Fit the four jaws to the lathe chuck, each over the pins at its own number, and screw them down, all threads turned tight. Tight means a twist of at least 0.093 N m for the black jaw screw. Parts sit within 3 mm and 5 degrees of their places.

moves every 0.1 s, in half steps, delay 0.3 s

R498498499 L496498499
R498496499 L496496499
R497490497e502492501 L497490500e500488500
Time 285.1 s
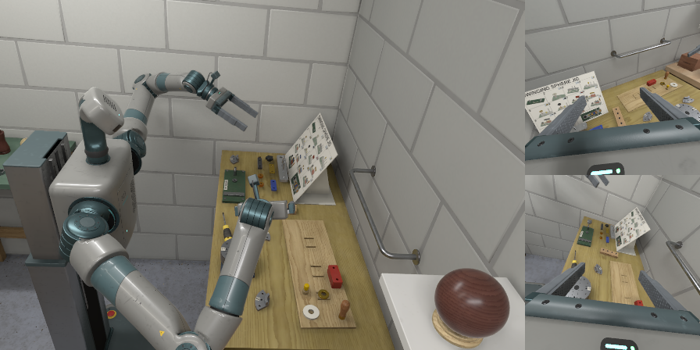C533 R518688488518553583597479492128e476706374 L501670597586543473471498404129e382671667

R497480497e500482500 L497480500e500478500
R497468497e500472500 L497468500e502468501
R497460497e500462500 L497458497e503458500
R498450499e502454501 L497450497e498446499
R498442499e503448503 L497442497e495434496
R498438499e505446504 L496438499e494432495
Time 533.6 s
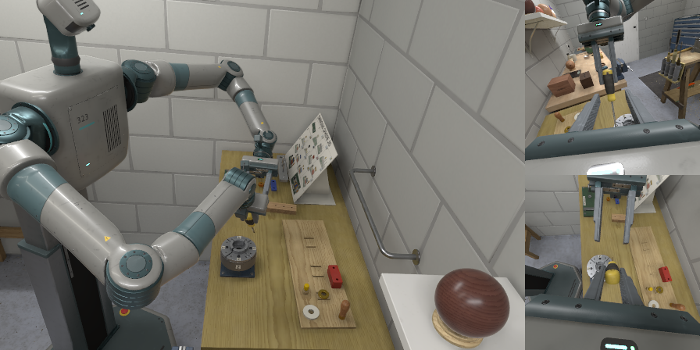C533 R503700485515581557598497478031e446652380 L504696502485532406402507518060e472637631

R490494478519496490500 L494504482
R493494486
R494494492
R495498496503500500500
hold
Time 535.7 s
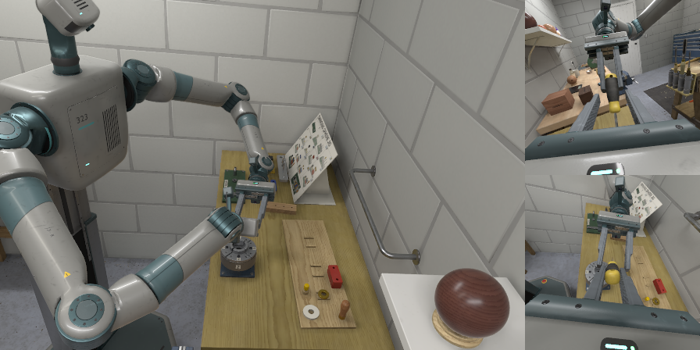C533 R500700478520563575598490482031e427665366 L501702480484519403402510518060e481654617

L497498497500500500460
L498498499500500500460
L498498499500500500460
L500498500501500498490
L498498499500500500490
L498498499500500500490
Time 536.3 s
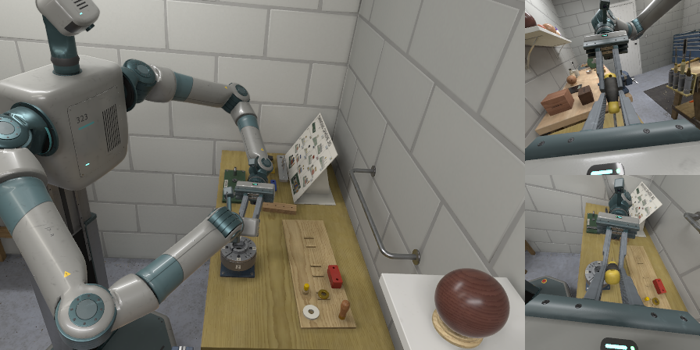C533 R500700478520563575598490482031e427665366 L501702480484518403402510518030e481655616

hold
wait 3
R496498499500498500524
R494496498 L500500503
R493490489 L501504508
R491484482 L501512517
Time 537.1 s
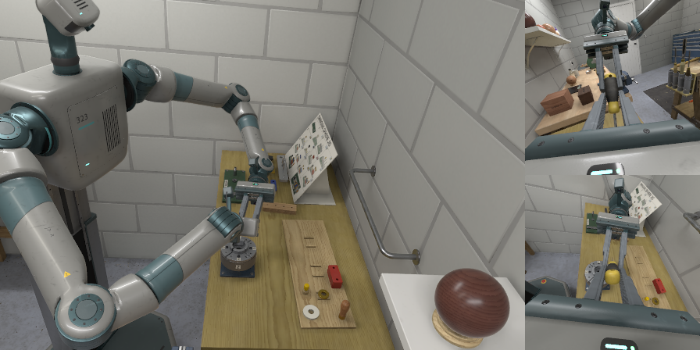C533 R500700478521563575598490482031e427665366 L501702480483519403402510519030e481655616

R487472468 L503526534503498500500
R484466457 L503540552507496501500
R479470448503504505500 L498552580517492504500e476474538
R475490445507506511520 L486558603526488506500e469452552
R470528451510508513500 L473560621533484507500
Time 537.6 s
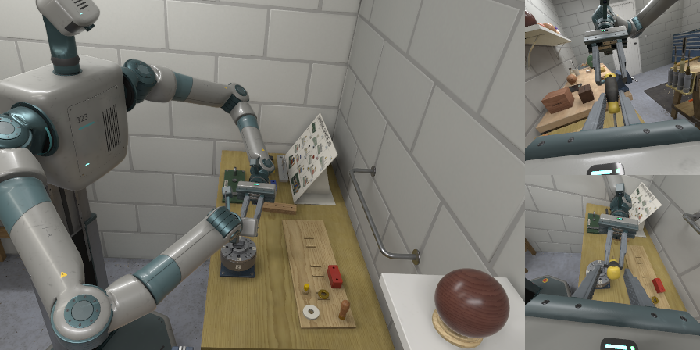C533 R499697475520563575598490482055e426664364 L502705483484519403402510518030e480655618

R470564467510508513500 L466560631536482507500
R472588502505508510500 L463566634536480507500
R481592539 L463572631535480506500
R487578565499504502500 L461584624536480504500
R492558572 L457596613536478504500
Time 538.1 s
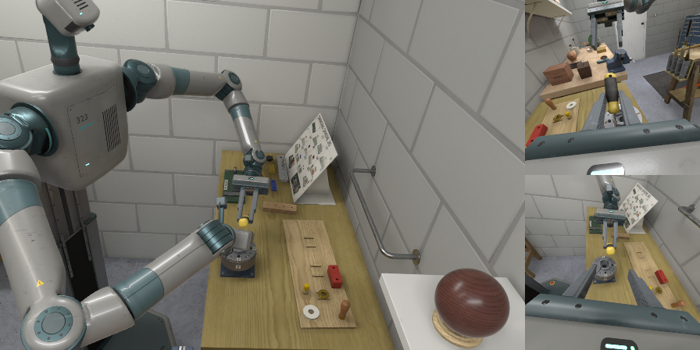C533 R494699464519561577597498478075e417665358 L499718506492537407400503509030e470645630

R492538562497502500500 L452606591536476504500
R491524545 L450610565534476503500
R492512525 L456602536530480502500
R494506510 L466592516523484501500
L481574505514490502500
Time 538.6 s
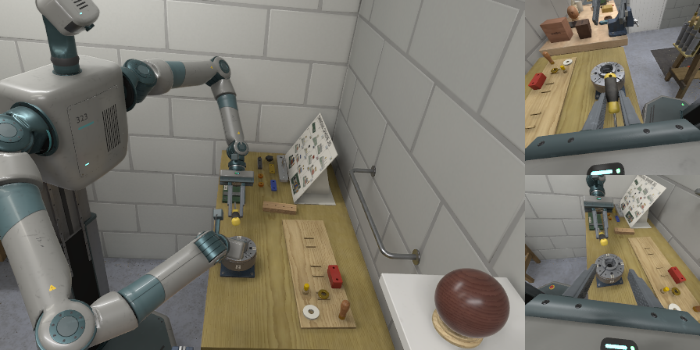C533 R492715477520561577597500475075e418675365 L491738533506561421400499492030e459637640

L490556502
L496532502
hold
L497502500
hold
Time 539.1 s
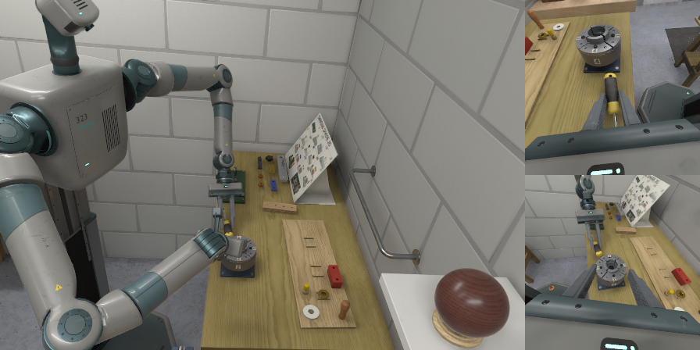C533 R491718480520562576597500474075e419677367 L485758537513572432402500481030e462644637

hold
hold
hold
hold
L498500499
L498504499
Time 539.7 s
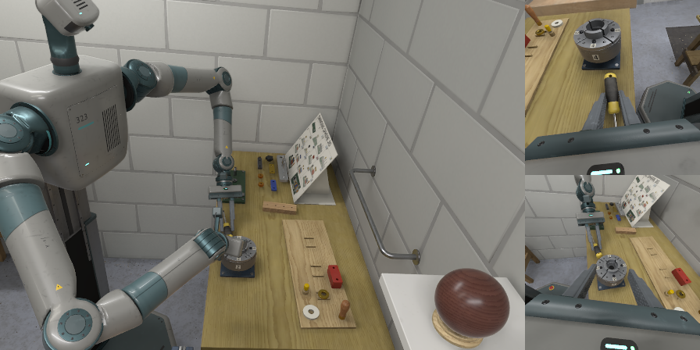C533 R491717480520562576597500474075e419677367 L485760538513572432402500481030e462646636

L498508499
L497508500
L497508500
L497506500501500498500
L497504500
hold
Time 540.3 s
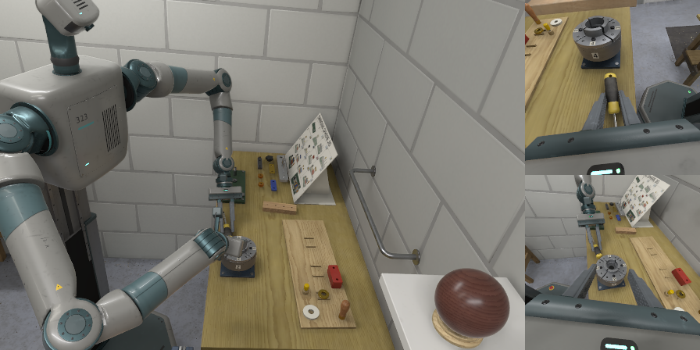C533 R491717480520562576597500474075e419677367 L485761538513572432402500481030e462647636

hold
hold
L496498499500500500525
L496494499
L496488499
L498480499
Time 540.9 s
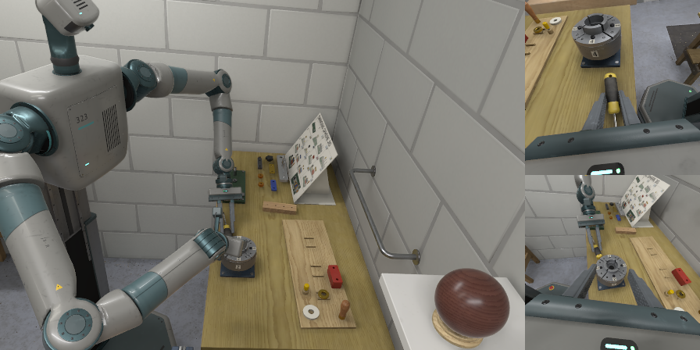C533 R491717480520562576597500474075e419677367 L485762538513573433402500481030e462648636

L500468500
L498458499500500500520
L498456499
L498462496
L498476499
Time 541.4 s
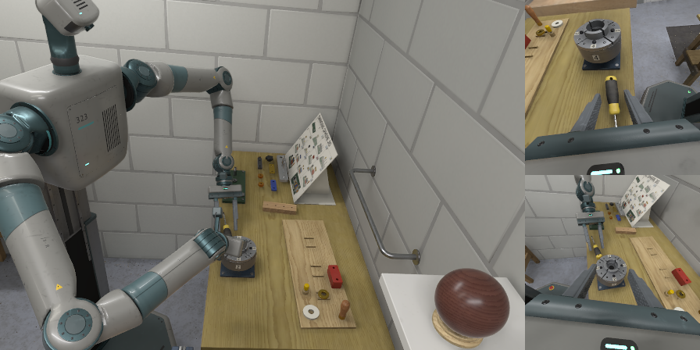C533 R491717480520562576597500474075e419677367 L485759538513573433402500481070e462645636

L497486500
hold
hold
hold
L501486498
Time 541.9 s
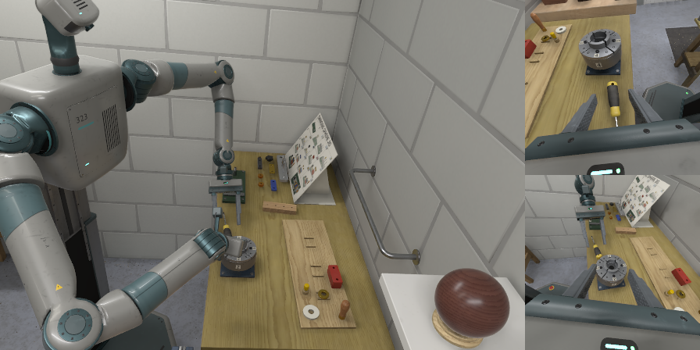C533 R491717480520562576597500474075e419677367 L485752538513573433402500481075e464639637

L506474500
L508458499
L510450501
L511446499
L511450499e507456501
L508458499e500468503
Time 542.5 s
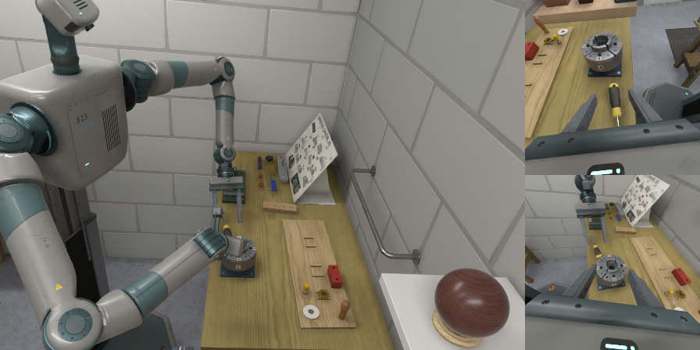C533 R491717480520562576597500474075e419677367 L486749538513573433402500481075e464635637

L504474498e502482501
hold
hold
hold
hold
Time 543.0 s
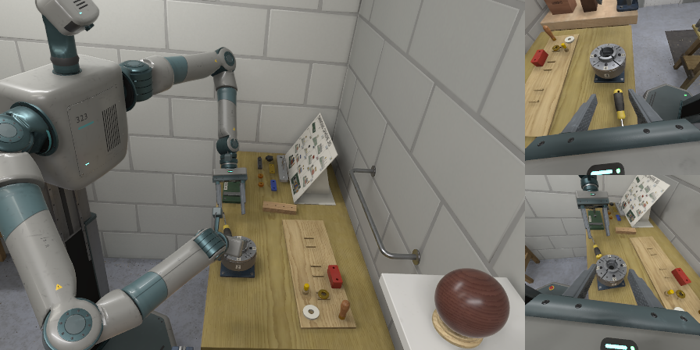C533 R491717480520562576597500474075e419677367 L488739538513573433402500481075e465627638

hold
hold
hold
hold
hold
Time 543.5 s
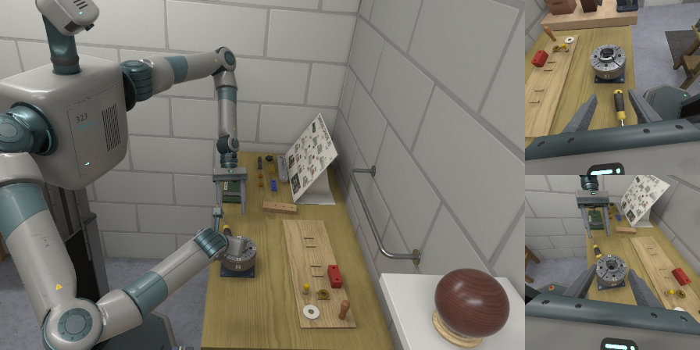C533 R491717480520562576597500474075e419677367 L488739538513573433402500481075e465627638

hold
hold
hold
hold
hold
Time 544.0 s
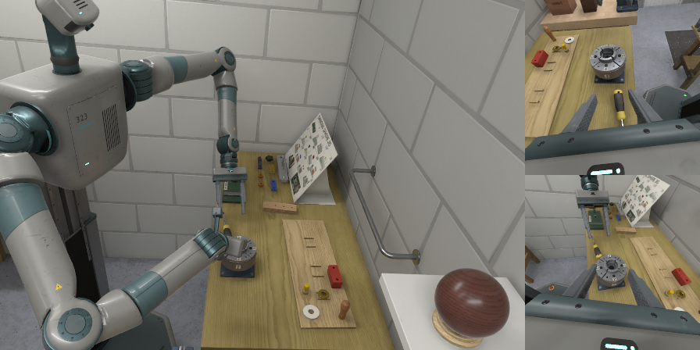C533 R491717480520562576597500474075e419677367 L488739538513573433402500481075e465627638

done
